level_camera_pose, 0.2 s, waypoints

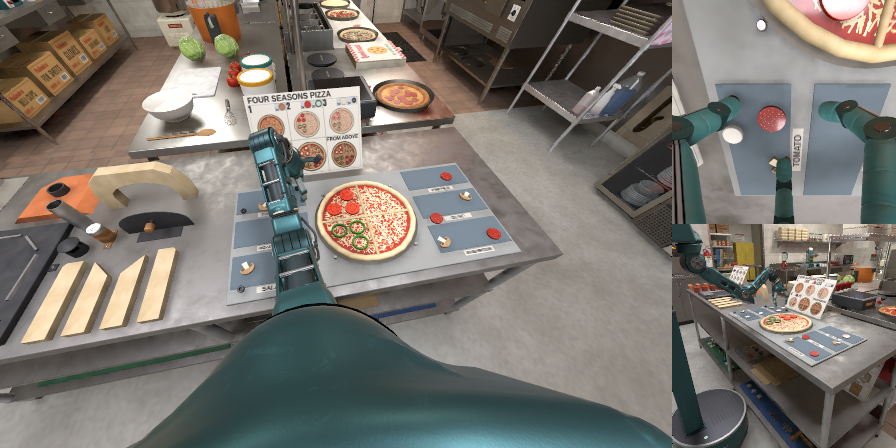R -144 562 534, 0 100 0, -33 0 -94, 84, tips 0 -56 153, 41 24 152, -41 24 152. Base. Head -10 55. Camera 650, 0 82 57, 100 0 0
R464641384500600500467500406084t500500500i500500500m500500500 B500500500 E500500

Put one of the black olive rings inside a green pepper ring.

R450641381500600499466499406065t500508500i490494488m510494488
